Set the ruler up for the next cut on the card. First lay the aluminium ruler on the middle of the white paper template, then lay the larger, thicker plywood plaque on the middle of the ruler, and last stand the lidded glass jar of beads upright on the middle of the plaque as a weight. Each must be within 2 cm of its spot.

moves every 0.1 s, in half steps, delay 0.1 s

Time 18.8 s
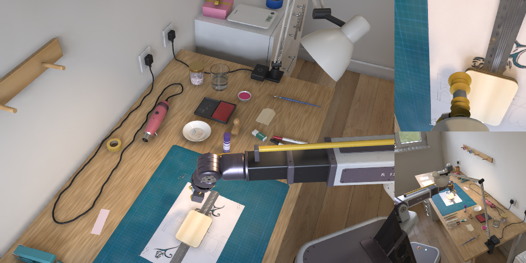C547 R488749418472595513595530489040e527700412

R503490618496500505500
R503490618
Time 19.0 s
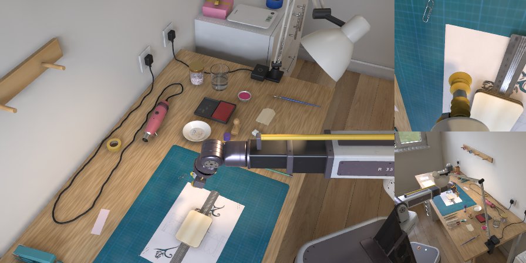C547 R488748426470595512594531489040e527699417

R503490618497502502500
R503490618500502500500
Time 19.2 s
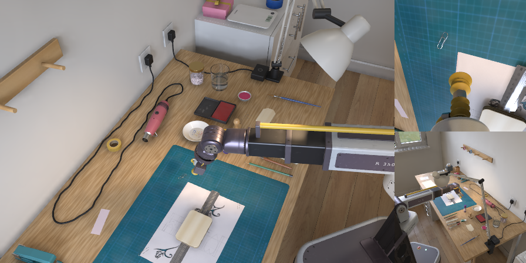C547 R489747438469594511594532488040e528699427

R504490616
R504488616504502500500
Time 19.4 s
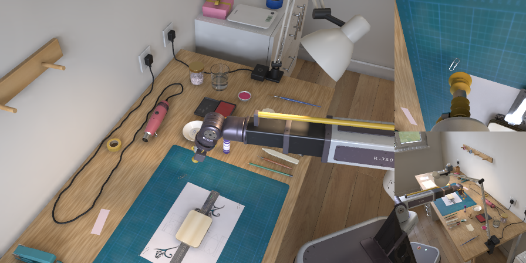C547 R489746450469594510594533487040e528698438

R502488617504502500500
R501488615506502499500
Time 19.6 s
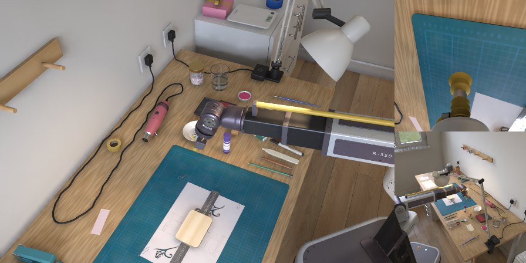C547 R489745462469594512594533487040e527697448

R502488617506502499500
R504488616506504499500
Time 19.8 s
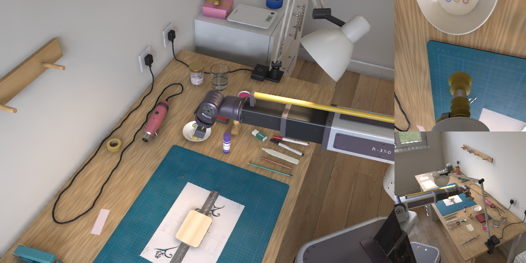C547 R489744473469594513594532487040e527696457

R504486616
R502486617505502497500
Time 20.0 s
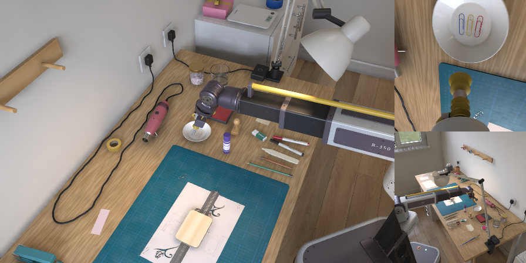C547 R489742485470594515594532487040e526695466

R503486618505502497500
R502486617506502499500
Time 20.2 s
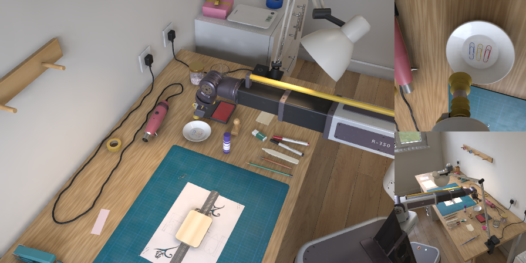C547 R489741497470594517594532487040e525694476

R502486617504502500500
R502484617504502500500
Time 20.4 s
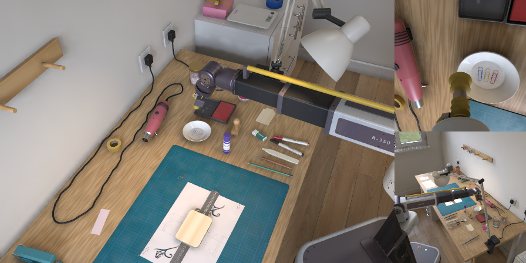C547 R490740509471594519594531487040e524693486

R502484617
R502482617502502499500
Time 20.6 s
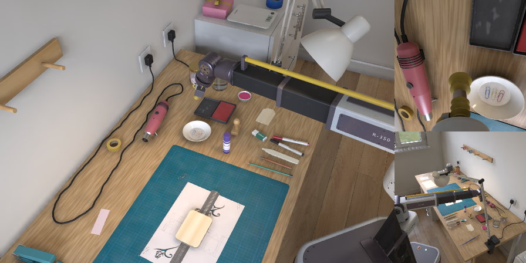C547 R490738520472594520594531487040e524692496

R501484615502502499500
R502484617
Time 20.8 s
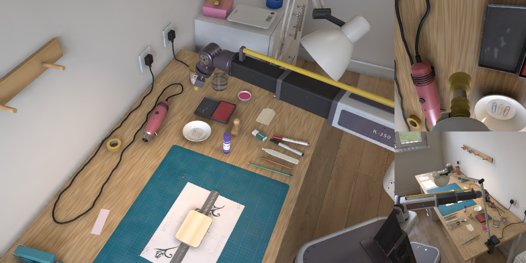C547 R490736532472594520594531486040e523690507

R504484616500502500500
R503484614
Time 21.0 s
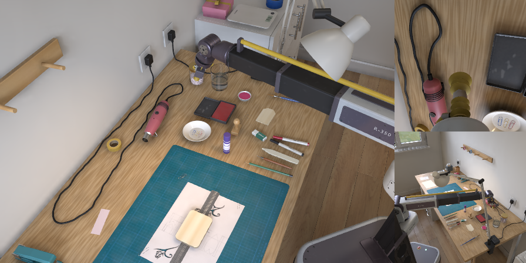C547 R490734547472594521594531486040e522688523

R501486612499500503500
R500494599
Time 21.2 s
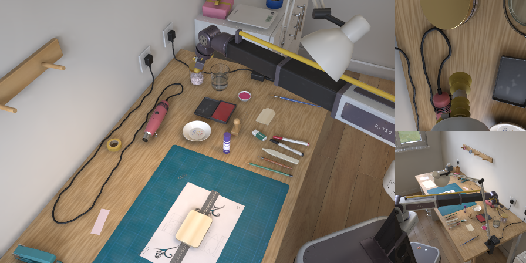C547 R490733555472594521594531485040e522688528

R500502575
R501506547
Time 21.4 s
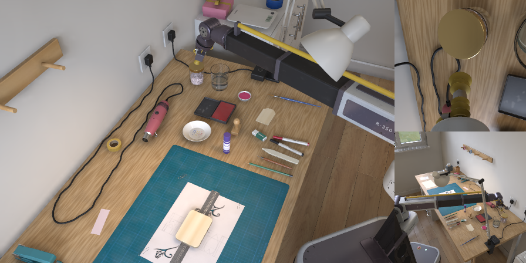C547 R490732566471594520594532485040e521687538

R501504521
hold
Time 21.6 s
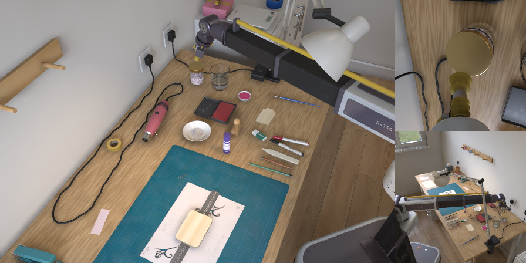C547 R490733572471594520594532485040e521688544

hold
R500510500497502495460
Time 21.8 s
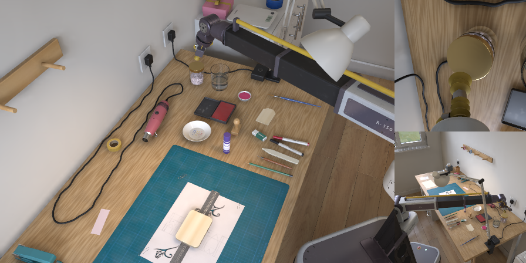C547 R490733572471594521594532485040e521688544

R498520501493502488500
R498532504488500484500
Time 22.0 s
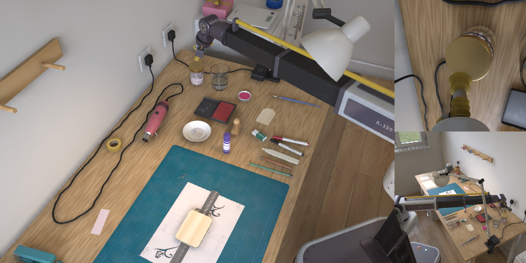C547 R490735572475595519595528484040e519689545

R498538504486500481500
R498540504489500486500
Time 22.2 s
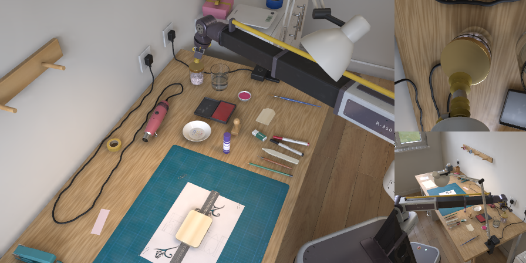C547 R490738572479597515596524483000e518690546

R495538503495500492500
R497528502
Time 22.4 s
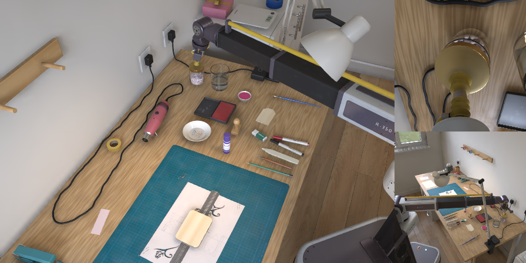C547 R489743573484598512597518482000e514694549

R497518502
R498510501
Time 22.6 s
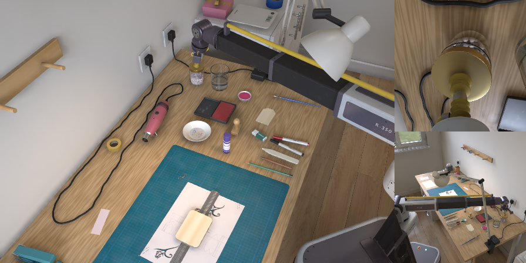C547 R489744573485598512597517482000e514695549

hold
hold
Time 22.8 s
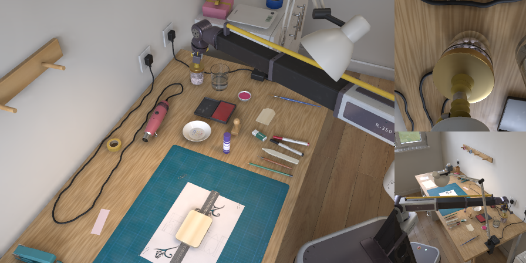C547 R489745573485598511597517482000e514696550

R504484491
R509462476501498502500
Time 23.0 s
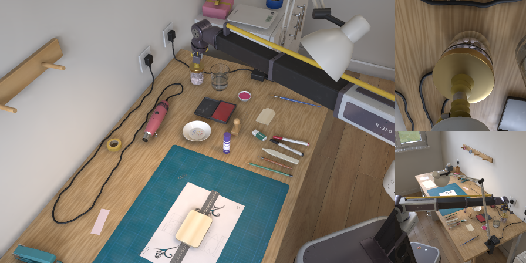C547 R489745573485598511597517482000e513696550

R522446444502496503500
R532448414505494504500
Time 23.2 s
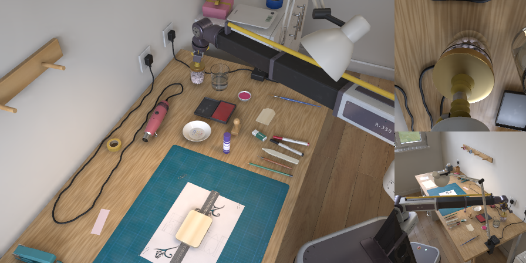C547 R490740570484598512597518483000e515693548

R536466395508492505500
R536480388508490505500
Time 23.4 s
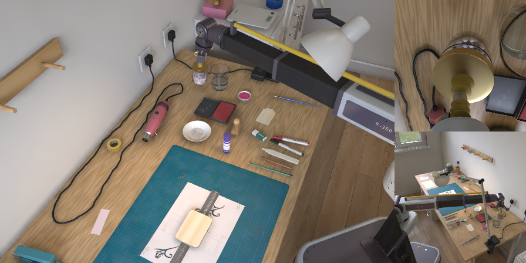C547 R495735558482597514597520487000e521688534

R536490388505490504500
R531496387503490501500
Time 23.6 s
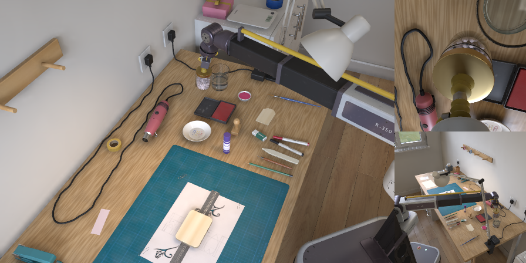C547 R498734549481597515597521490000e524687528

R525498385502490499500
R523500385502490496500
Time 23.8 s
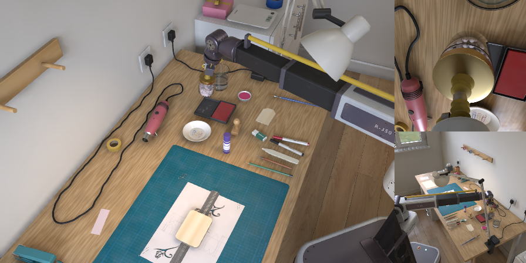C547 R501734538480597515598521493000e528687517

R520498384501488497500
R515500380501488497500
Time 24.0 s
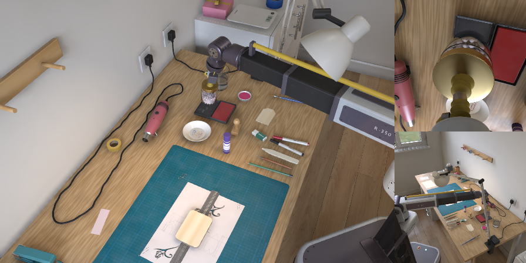C547 R503734526481597515598520497000e531687506

R510500380500486500500
R504500382500486500500
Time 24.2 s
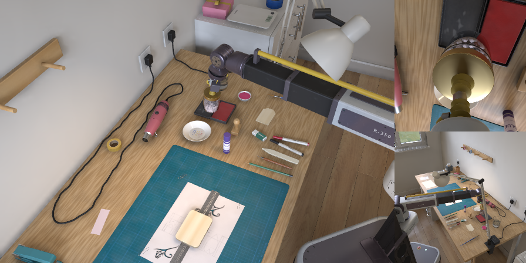C547 R505734511481597514598519503000e534687490

R500500382500486500500
R496500380499486498500
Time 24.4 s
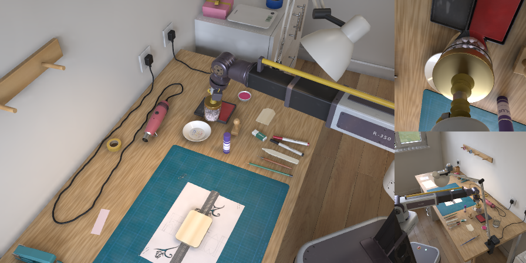C547 R505734503480597514598519506000e535687485

R493500379498486501500
R492498380498486501500
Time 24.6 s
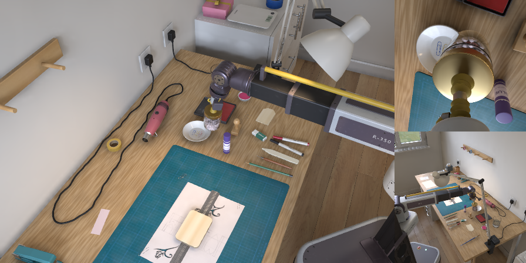C547 R504734490480597512598518511000e535687474

R487498381498486501500
R485498385497486499500
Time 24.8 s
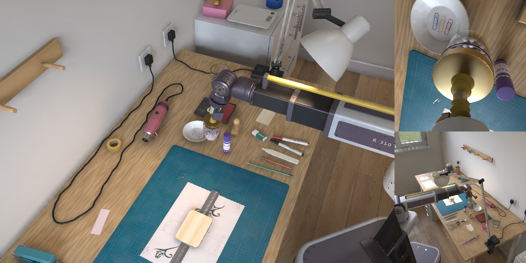C547 R504734478479597511597519515000e536687464

R481500382498486501500
R481498382498486501500
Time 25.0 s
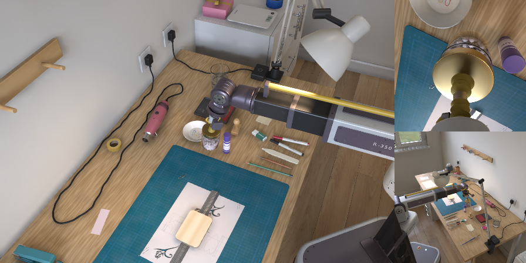C547 R502734467479597509596519520000e535687455

R478498382498486501500
R478496384498486501500
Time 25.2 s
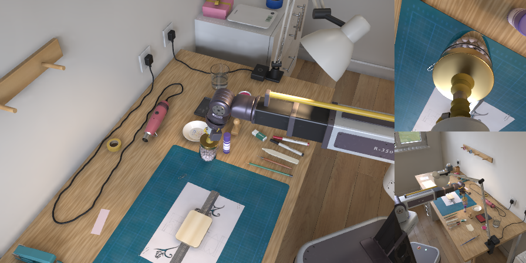C547 R500734455478597508595519525000e534687445

R476496385498488501500
R475496384498488501500
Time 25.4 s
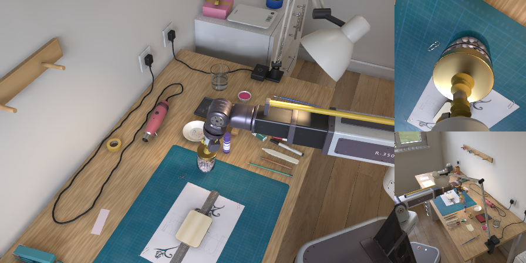C547 R498734443478597507594519529000e533687435

R475496384497488499500
R475496384496488498500
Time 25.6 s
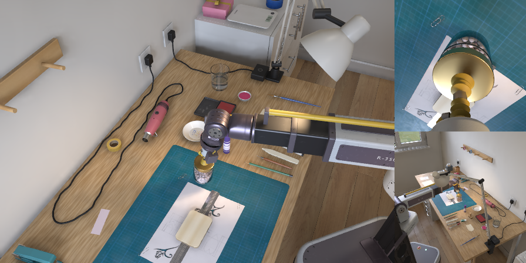C547 R495734428478597505592519534000e530686421

R475494384497490495500
R473496385496490490500
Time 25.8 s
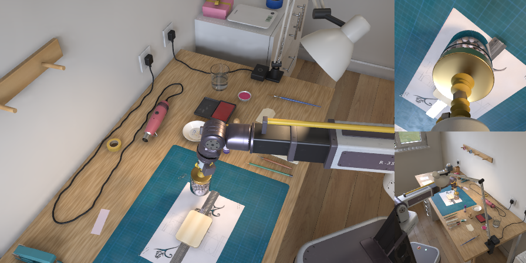C547 R493733419479598503591519536000e529686417

R474498387496490490500
R476504393496492490500
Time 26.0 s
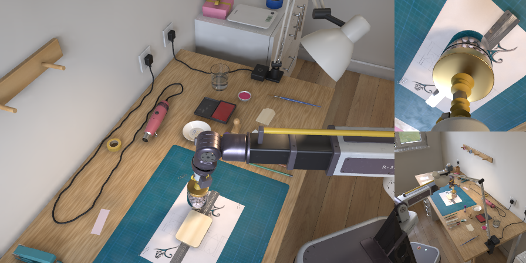C547 R490733408482598502591516539000e525685408

R483512416499494494500
R487518442500496496500
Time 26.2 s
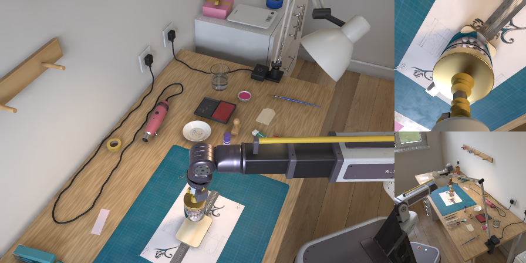C547 R488734397485599501590513541000e521685399

R494512471
R497504488
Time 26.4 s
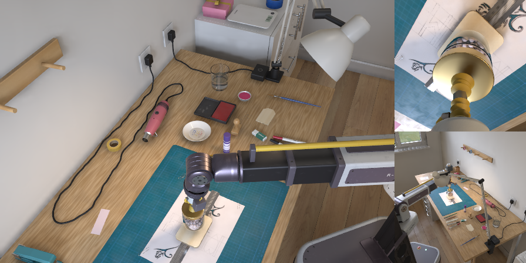C547 R487736392487599501590512542000e519687394

hold
hold
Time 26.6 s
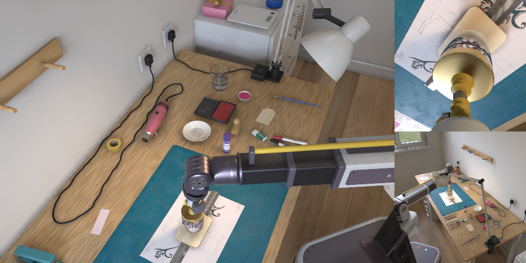C547 R487736391487599500590512542000e518688392

R502512503
R502524503
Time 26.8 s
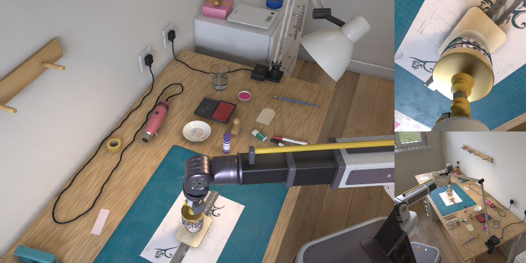C547 R487736392487599500590512542000e518688392

R502526503498500501500
R501516502
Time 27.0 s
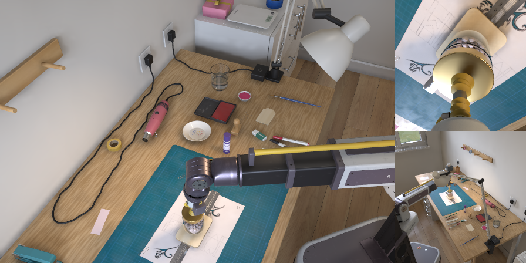C547 R487740392487599500590512542000e519691393

R501506502
R500502500
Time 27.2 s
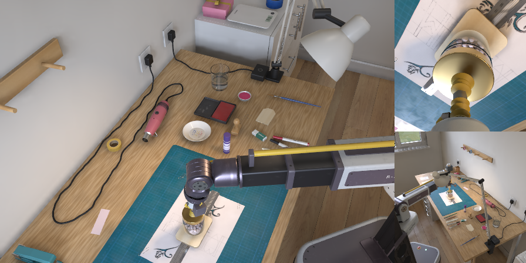C547 R487740392486599500590513542000e519691393

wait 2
R500502500500500500530
hold
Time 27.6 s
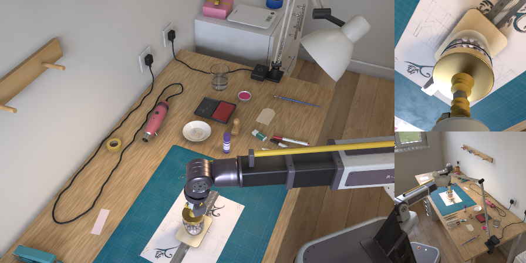C547 R487741392486599500590513542000e519691393

hold
hold
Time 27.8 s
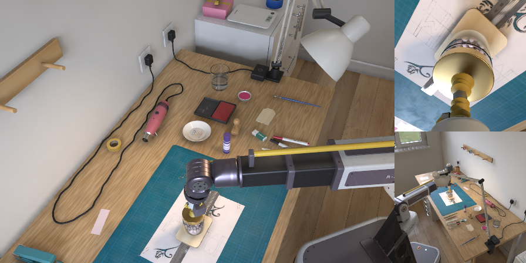C547 R487741392486599500590512542040e519692393

hold
hold
R503492501
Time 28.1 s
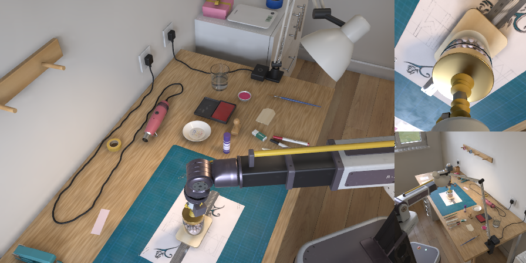C547 R487741392486599500590513542040e519692393

R509474499
R526456500500500504500
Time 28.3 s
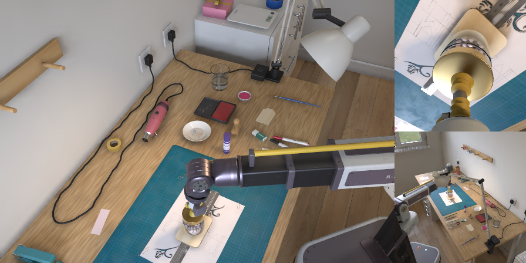C547 R488740392486599500590512542040e519691393

R549446500499500510500
R572450502500500514500
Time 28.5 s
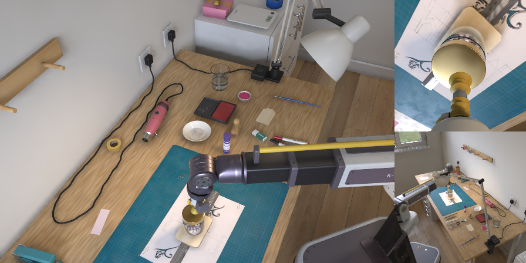C547 R491735392484599500590514542040e521688393

R586460503499500517500
R591472502499500517500
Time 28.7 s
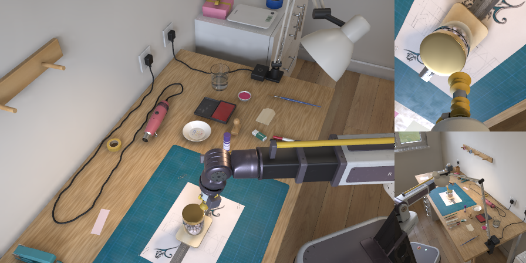C547 R498730392479598499589519542040e530684393

R588482502501500516500
R577490502500500512500
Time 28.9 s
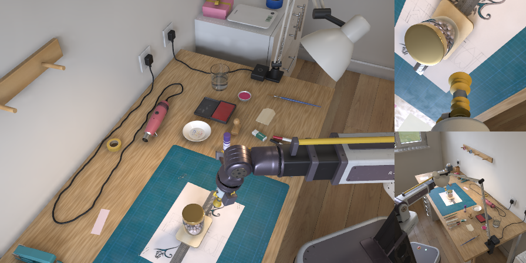C547 R508727393473596499587525542040e542682394

R562494501500500507500
R538498500499500506500
